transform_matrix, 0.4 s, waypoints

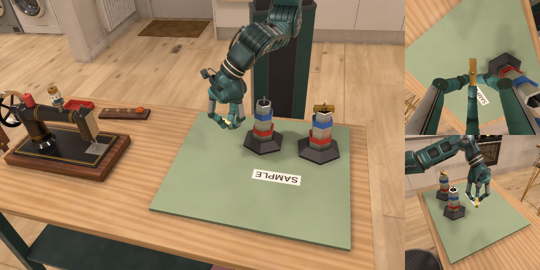R 430 -254 141, -1 -3 -100, -15 99 -3, 10, tips 0 -13 152, 13 8 152, -10 6 151. Base. Camera 1161 -284 713, -77 -5 -64, 3 99 -11
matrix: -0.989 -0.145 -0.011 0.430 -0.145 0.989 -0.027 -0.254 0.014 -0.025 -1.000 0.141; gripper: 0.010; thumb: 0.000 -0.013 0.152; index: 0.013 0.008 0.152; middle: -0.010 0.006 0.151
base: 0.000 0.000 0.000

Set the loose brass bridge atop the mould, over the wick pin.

matrix: -0.852 -0.522 -0.022 0.402 -0.521 0.852 -0.049 -0.171 0.044 -0.030 -0.999 0.213; gripper: 0.000; thumb: 0.000 -0.003 0.147; index: 0.002 -0.001 0.145; middle: -0.003 0.002 0.148
